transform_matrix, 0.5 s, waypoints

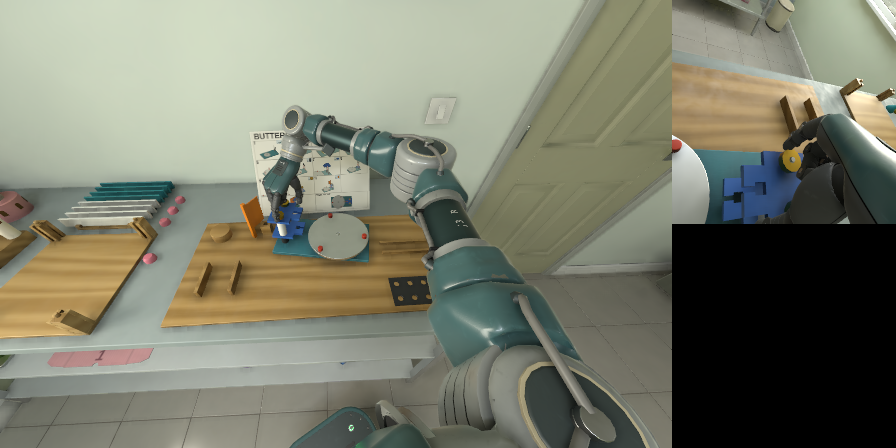R 600 -150 140, 0 -1 -100, -42 91 0, 52, tips 15 1 125, 18 93 126, 7 44 74, -10 40 66, -21 39 60. Base. Head -29 46. Camera 123 -43 565, 61 -33 -72, -48 -88 0
matrix: -0.910 -0.415 -0.004 0.600 -0.415 0.910 -0.007 -0.150 0.006 -0.005 -1.000 0.140; gripper: 0.052; thumb: 0.015 0.001 0.125; index: 0.018 0.093 0.126; middle: 0.007 0.044 0.074; ring: -0.010 0.040 0.066; little: -0.021 0.039 0.060
base: 0.000 0.000 0.000
head: -0.501 0.801

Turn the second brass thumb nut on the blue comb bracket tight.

matrix: -0.912 -0.410 -0.002 0.626 -0.410 0.912 -0.006 -0.169 0.005 -0.005 -1.000 0.138; gripper: 0.051; thumb: 0.015 0.002 0.125; index: 0.014 0.091 0.126; little: -0.022 0.039 0.059
base: 0.000 0.000 0.002
head: -0.499 0.801
